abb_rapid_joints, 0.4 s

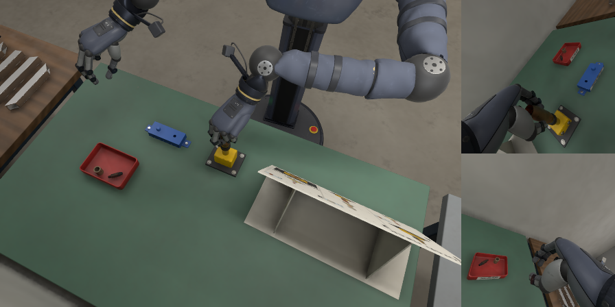R joints 119 75 -122 124 36 -79 91, 533 -414 252, 28 -20 -94, 77 -54 34, 20, tips 16 29 124, 24 64 125, 7 64 126, -10 41 66, -22 39 60. L joints 83 12 -90 95 51 -68 60, 536 -94 152, 0 0 -100, -87 49 0, 19, tips 13 -28 124, 23 -63 125, 5 -61 125, -10 -43 56, -22 -42 51. Torso joints 775. Camera 909 49 830, -43 -15 -89, -33 94 0
T_ROB_R: MoveAbsJ [119.0,75.3,-121.6,123.8,36.4,-79.2,91.2], vmax, fine, tool0;
T_ROB_R: g_MoveTo 20.3;
T_ROB_R: Set_thumb [15.7,29.1,123.9];
T_ROB_R: Set_index [23.8,64.4,125.4];
T_ROB_R: Set_middle [6.7,64.3,125.6];
T_ROB_R: Set_ring [-10.0,40.6,65.6];
T_ROB_R: Set_little [-21.6,38.7,59.8];
T_ROB_L: MoveAbsJ [82.7,12.3,-90.0,95.1,51.4,-68.1,59.8], vmax, fine, tool0;
T_ROB_L: g_MoveTo 19.2;
T_ROB_L: Set_thumb [13.4,-27.9,123.7];
T_ROB_L: Set_index [23.3,-62.8,125.0];
T_ROB_L: Set_middle [5.4,-61.4,124.8];
T_ROB_L: Set_ring [-9.7,-42.7,56.0];
T_ROB_L: Set_little [-21.9,-41.9,51.0];
Set_torso [775.4];

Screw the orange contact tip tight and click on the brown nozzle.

T_ROB_R: MoveAbsJ [119.0,75.3,-121.7,123.7,36.4,-79.2,91.2], vmax, fine, tool0;
T_ROB_R: g_MoveTo 20.4;
T_ROB_R: Set_thumb [15.6,29.3,123.9];
T_ROB_R: Set_index [23.2,65.2,125.3];
T_ROB_R: Set_middle [6.7,65.0,125.6];
T_ROB_R: Set_ring [-10.0,40.6,65.5];
T_ROB_R: Set_little [-21.4,38.7,60.0];
T_ROB_L: MoveAbsJ [82.1,12.4,-90.3,94.8,51.0,-67.6,59.7], vmax, fine, tool0;
T_ROB_L: g_MoveTo 3.7;
T_ROB_L: Set_thumb [17.4,-62.1,109.6];
T_ROB_L: Set_index [20.7,-41.7,116.9];
T_ROB_L: Set_middle [5.5,-44.3,117.6];
T_ROB_L: Set_ring [-10.2,-42.3,56.1];
T_ROB_L: Set_little [-21.3,-41.1,51.7];
